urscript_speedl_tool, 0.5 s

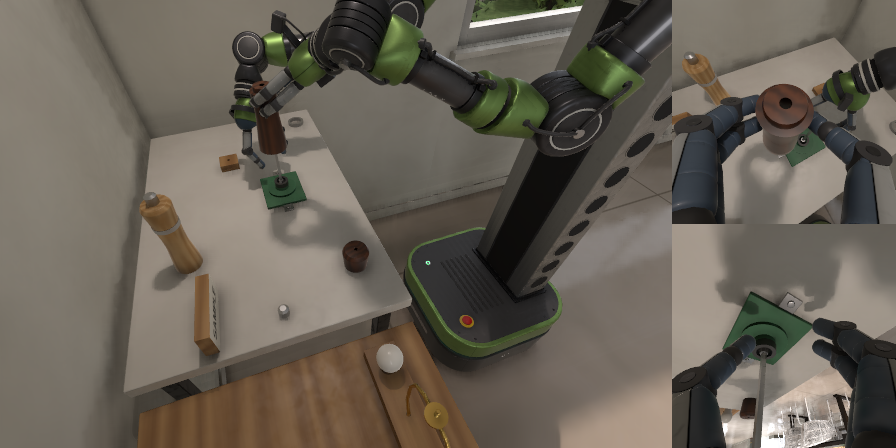R -187 494 713, 25 96 -15, 55 -2 84, 55, tips 0 -37 146, 12 35 147, -12 35 147. L -135 277 579, -77 61 17, 22 1 97, 38, tips 0 28 145, 12 -27 146, -12 -27 146. Base. Camera 564, -2 73 68, 100 3 0

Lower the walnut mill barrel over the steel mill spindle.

speedl(in_tool([0.117, 0.250, -0.006, 0.03, 0.45, 0.00]), a=5) # right
rq_move(144) # right
set_thumb([0.000, 0.000, 0.000]) # right
set_index([0.000, 0.000, 0.000]) # right
set_middle([0.000, 0.000, 0.000]) # right
speedl(in_tool([0.065, 0.107, 0.016, 0.00, -0.01, 0.00]), a=5) # left
rq_move(209) # left
set_thumb([0.000, 0.000, 0.000]) # left
set_index([0.000, 0.000, 0.000]) # left
set_middle([0.000, 0.000, 0.000]) # left
set_base([0.000, 0.000, 0.000])
